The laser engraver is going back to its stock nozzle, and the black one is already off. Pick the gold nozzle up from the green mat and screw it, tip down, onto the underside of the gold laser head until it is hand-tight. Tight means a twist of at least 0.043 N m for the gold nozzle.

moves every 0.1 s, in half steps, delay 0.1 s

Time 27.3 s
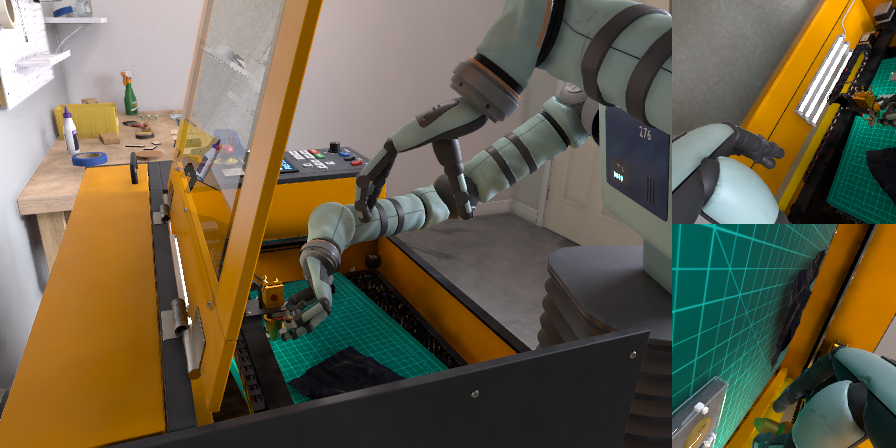C521 R484602419424545453553500415019t512517604i513560606m506537556e562580502 L522542378500600500600500496081t513510603i518411604m503410605e583519316

R530488493499522506500m499500505e530532509
R523488486498514503500m499500504
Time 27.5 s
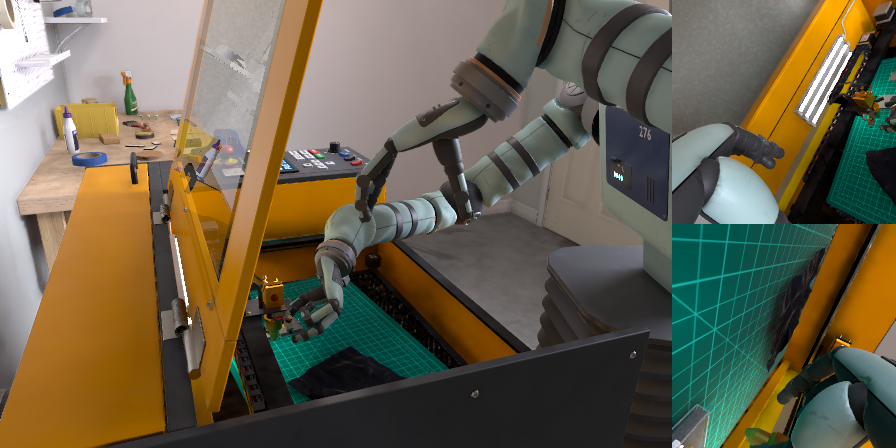C521 R487601418419543460545501411032t512509604i513570606m506536560e565583504 L522542378500600500600500496081t513510603i518411604m503410605e583519316

R515488483499508502500
R511490483499504502500
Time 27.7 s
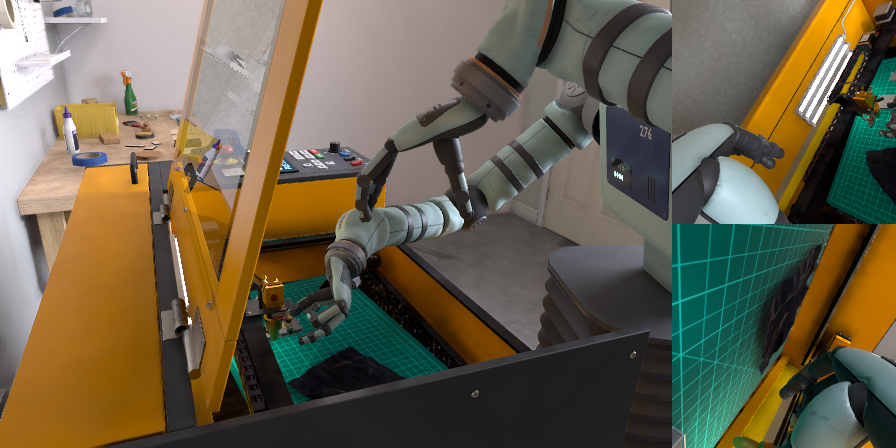C521 R488600416418542462542501409034t512507604i513572605m505536562e566584503 L522542378500600500600500496081t513510603i518411604m503410605e583519316

R506490483
R501490487
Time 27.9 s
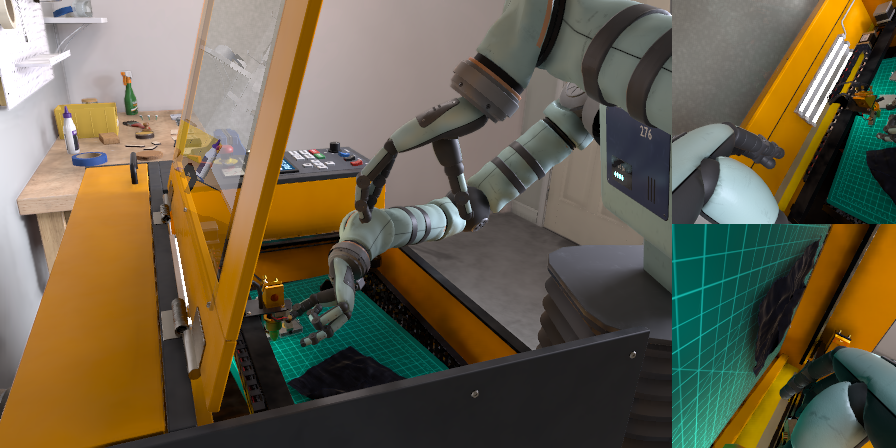C521 R489599414417542463541501409035t512507604i513572605m505536562e567585502 L522542378500600500600500496081t513510603i518411604m503410605e583519316

R499492490
R503494492
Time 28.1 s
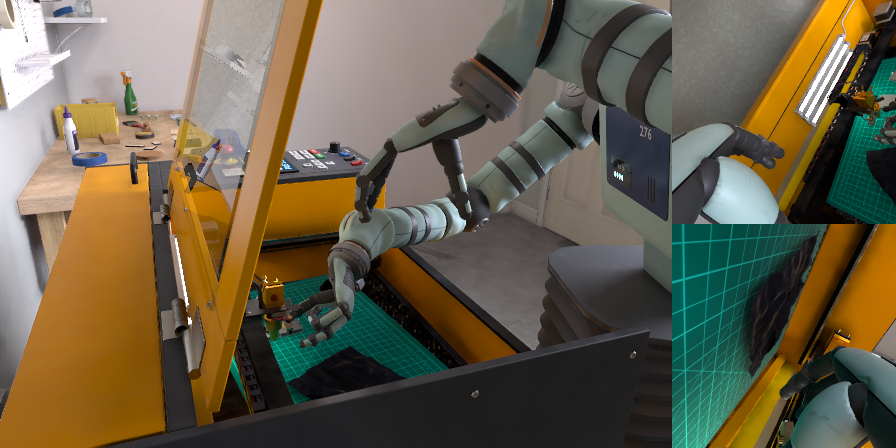C521 R489599413417542463541501409035t512506604i513572605m505536562e566584500 L522542378500600500600500496081t513510603i518411604m503410605e583519316

R503494495
hold
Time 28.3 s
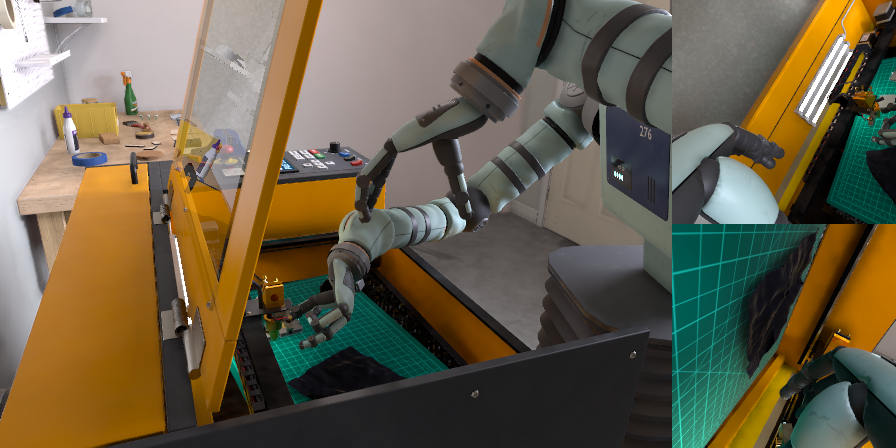C521 R489599412417542463541501409035t512506604i513572605m505536562e566584500 L522542378500600500600500496081t513510603i518411604m503410605e583519316

hold
hold
R497498498500502500500
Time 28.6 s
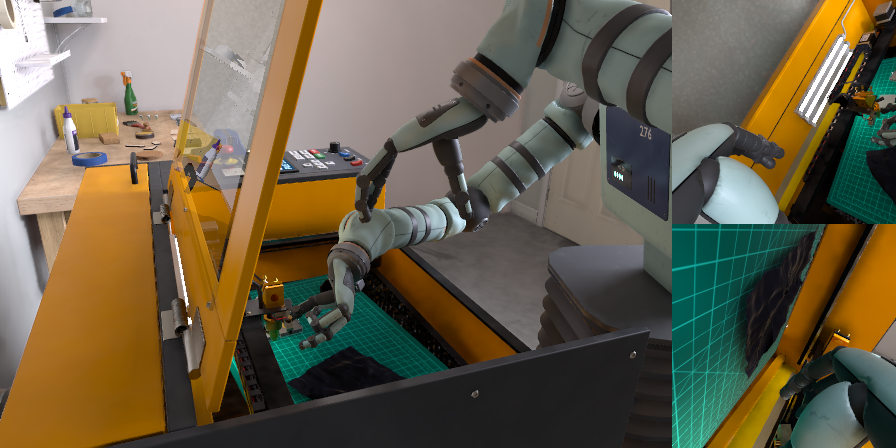C521 R489598412417542463541501409035t512506604i513572605m505536562e566584499 L522542378500600500600500496081t513510603i518411604m503410605e583519316

R492498497498502499500
R487496506
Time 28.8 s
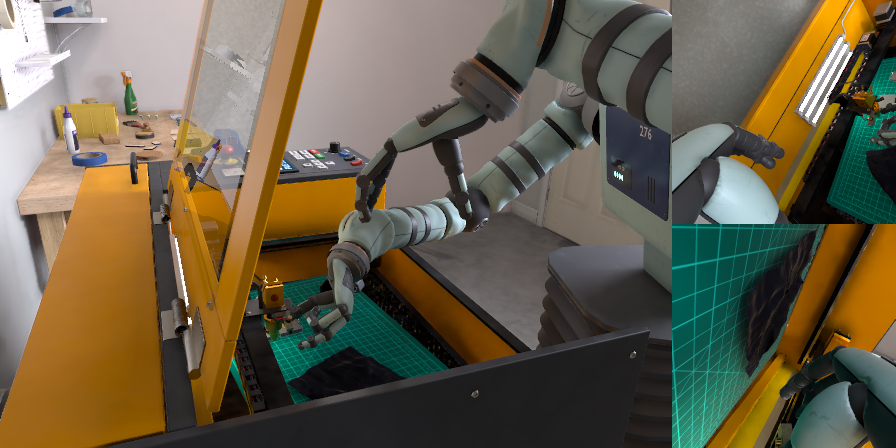C521 R488599411417542463541500409036t513506604i513572605m505536562e566584498 L522542378500600500600500496081t513510603i518411604m503410605e583519316

R483496513t500502500
R481498512
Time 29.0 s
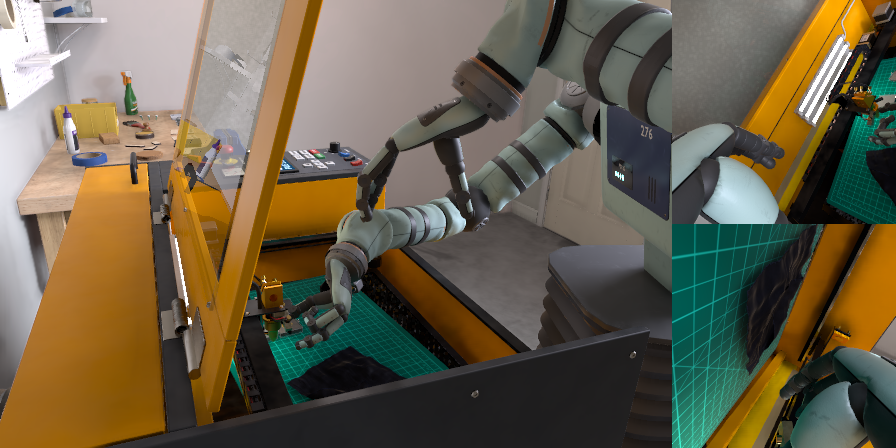C521 R486598412417542463540500409036t513505604i513572605m505536562e565583499 L522542378500600500600500496081t513510603i518411604m503410605e583519316

R483498508
R498496511
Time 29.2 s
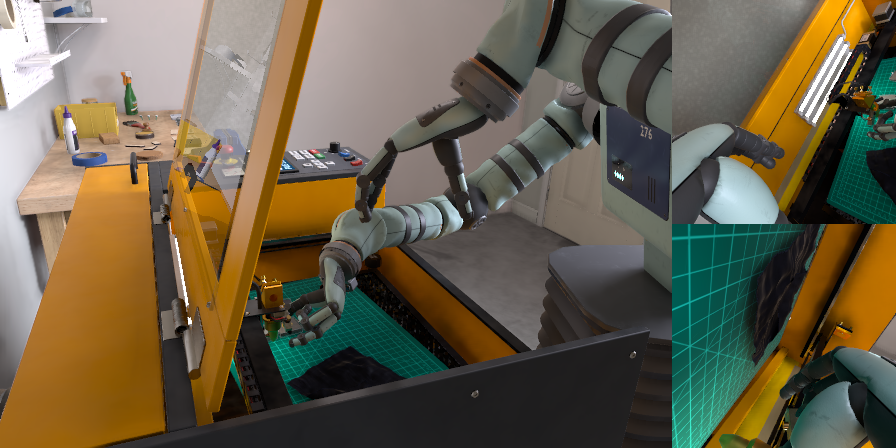C521 R484599413417542463540500409036t513505604i513572605m505536562e564582498 L522542378500600500600500496081t513510603i518411604m503410605e583519316

R519496512t499502501
R529496499
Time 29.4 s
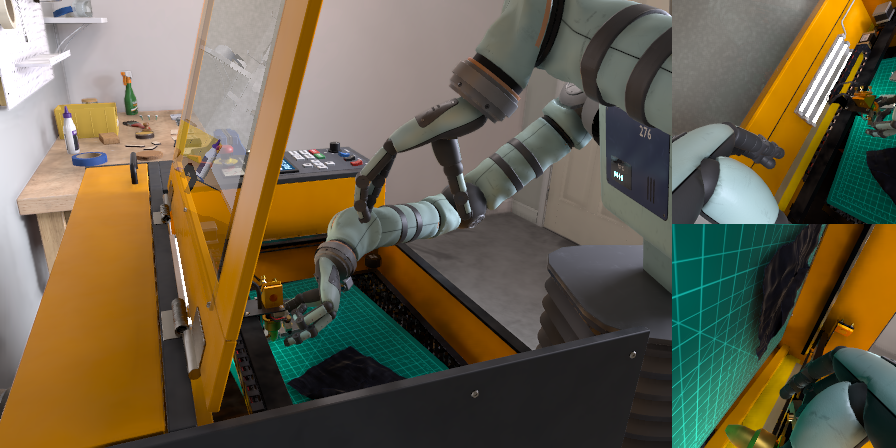C521 R484599414417542463540500409035t513506604i513572605m505536562e564582499 L521542378500600500600500496081t513510603i518411604m503410605e583519316

R528496482
R512496481t500499500
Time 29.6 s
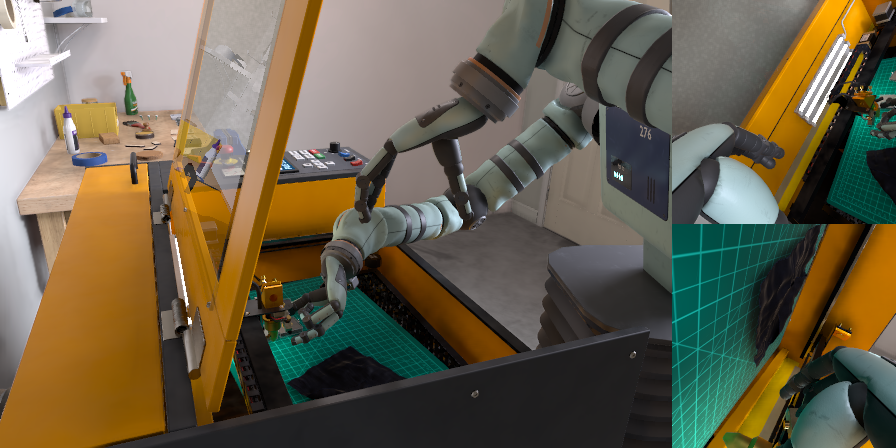C521 R487599414417542463541500409034t513507605i513572605m505536562e566583500 L522542378500600500600500496081t513510603i518411604m503410605e583519316

R496496491
R488496504
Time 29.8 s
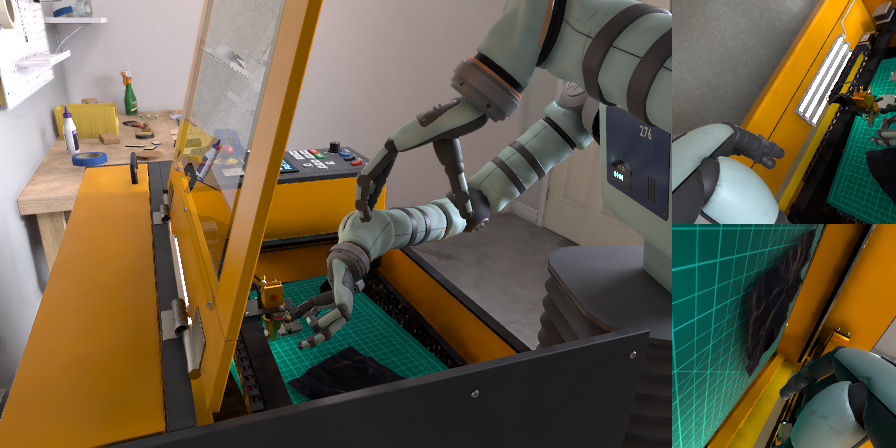C521 R488599411417542463541500409035t513506605i513572605m505536562e566583498 L522542378500600500600500496081t513510603i518411604m503410605e583519316

R483496513
R480498513t499502500
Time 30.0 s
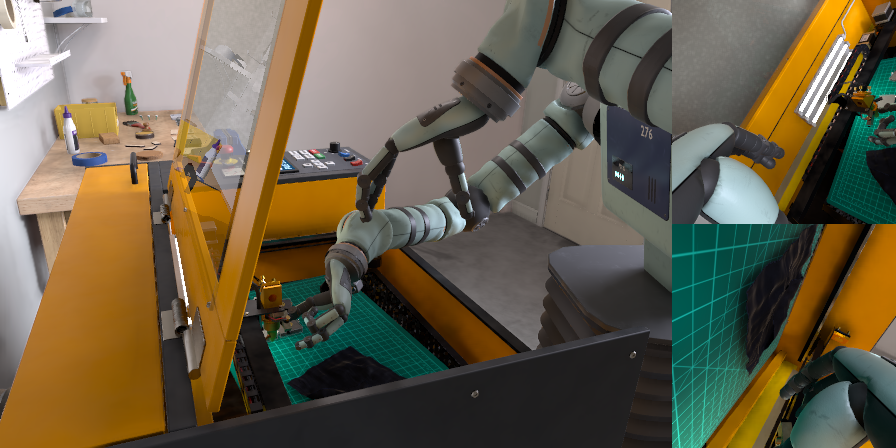C521 R486598412417542463540500409036t514505605i513572605m505536562e565583499 L522542378500600500600500496081t513510603i518411604m503410605e583519316

R483498508t499502499
R500496512
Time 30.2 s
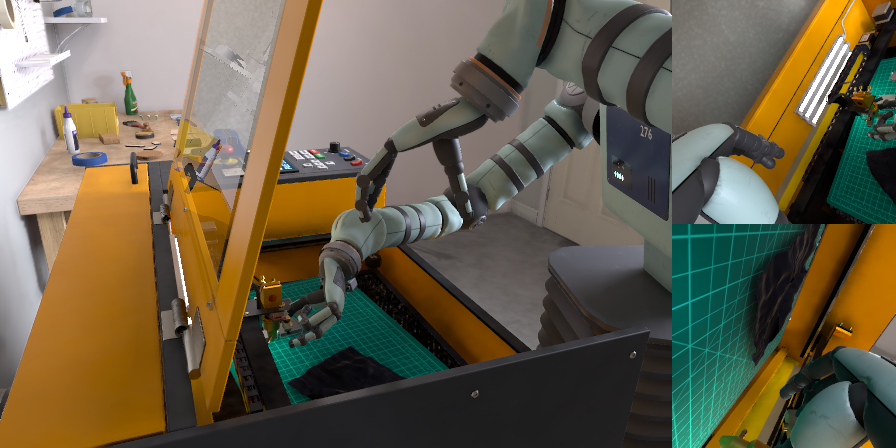C521 R484599413417542463540500409036t513505605i513572605m505536562e564581498 L522542378500600500600500496081t513510603i518411604m503410605e583519316

R518496513
R528496496t499501500
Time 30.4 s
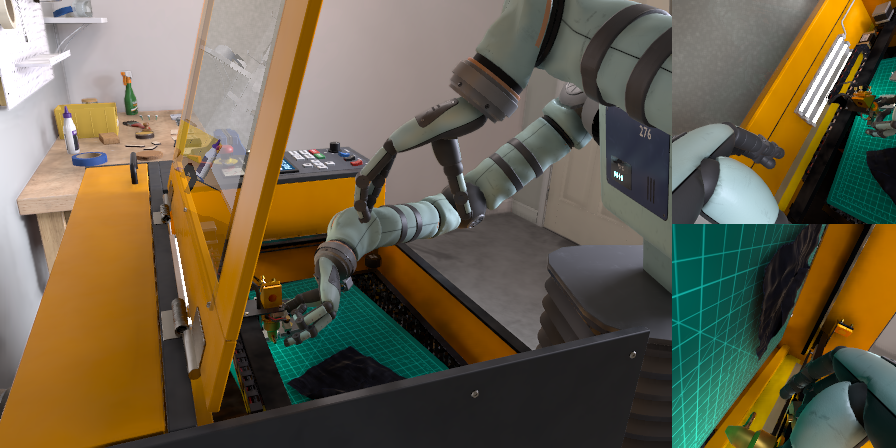C521 R484599414417542463541500409035t513507604i513572605m505536562e565583500 L521542378500600500600500496081t513510603i518411604m503410605e583519316

R530496481t500500501
R518496486
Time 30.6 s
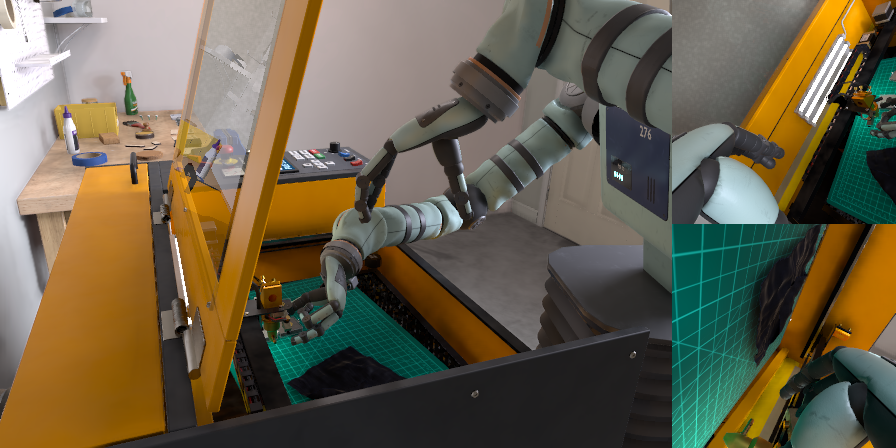C521 R487599414417542463541500409034t513507604i513572605m505536562e565583500 L522542378500600500600500496081t513510603i518411604m503410605e583519316

R508496495
hold
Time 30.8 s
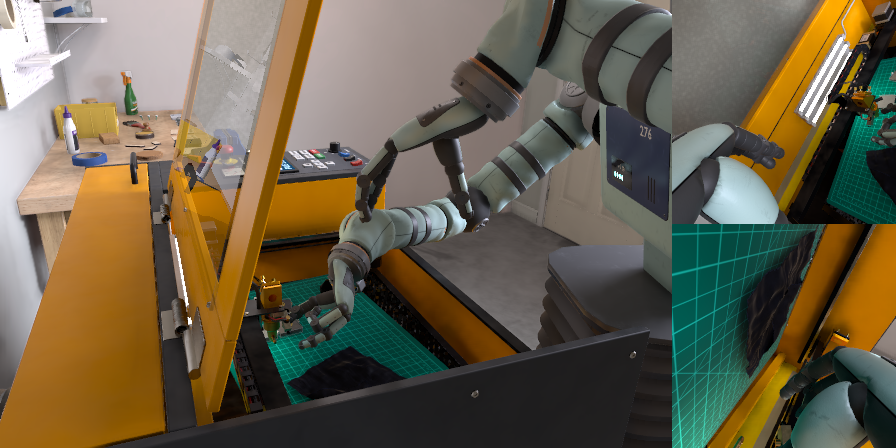C521 R489599412417542463541500409034t513507605i513572605m505536562e566584499 L522542378500600500600500496081t513510603i518411604m503410605e583519316

hold
R494496499
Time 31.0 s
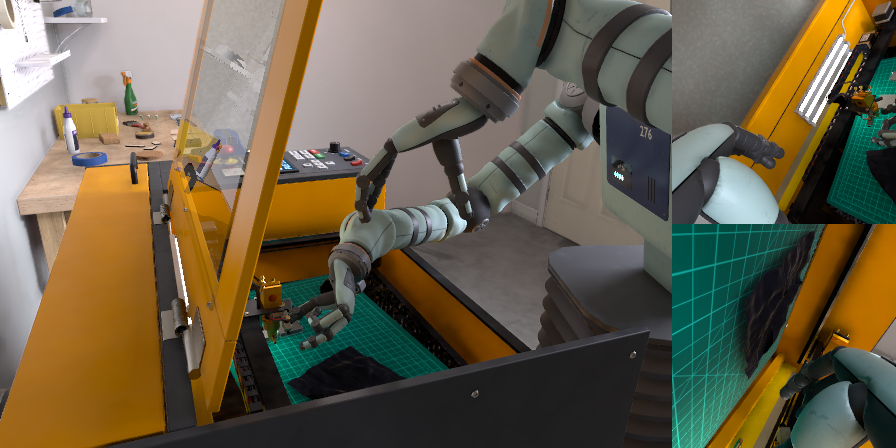C521 R489599412417542463541500409034t513507605i513572605m505536562e566584499 L522542378500600500600500496081t513510603i518411604m503410605e583519316

R484496495
R483496504
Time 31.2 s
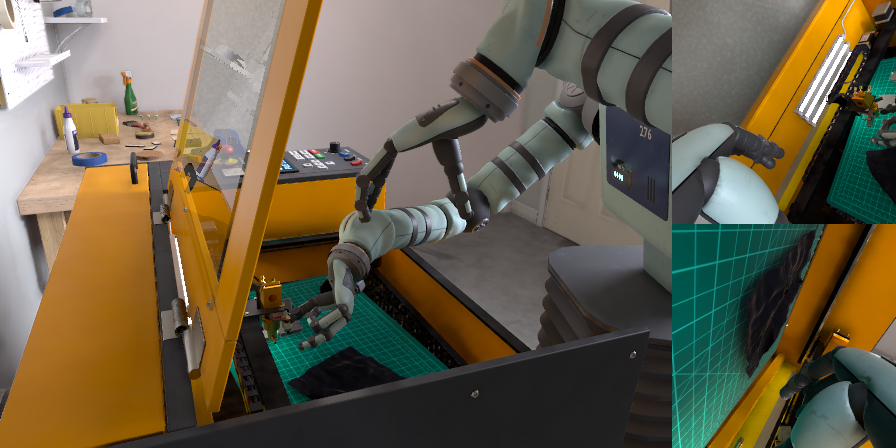C521 R488599411417542463541500409035t513507605i513572605m505536562e565583498 L522542378500600500600500496081t513510603i518411604m503410605e583519316

R483496513
R481498512t499500499
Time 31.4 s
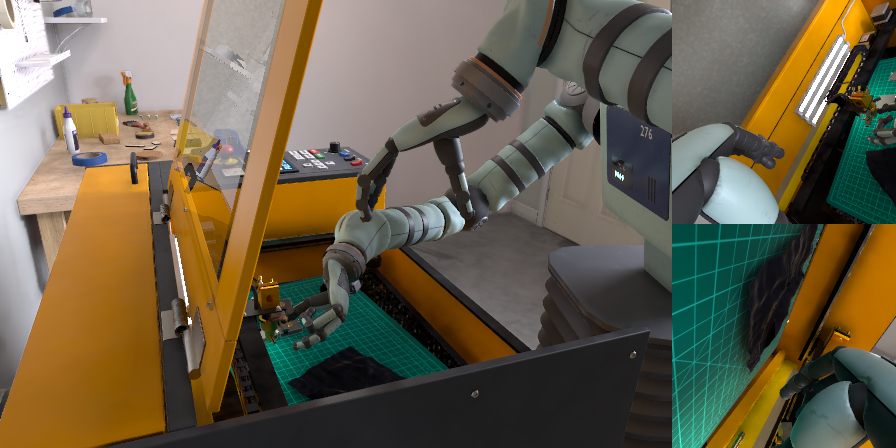C521 R486598412417542463541500409035t514507605i513572605m505536562e564582498 L522542378500600500600500496081t513510603i518411604m503410605e583519316

R483498508
R500496512
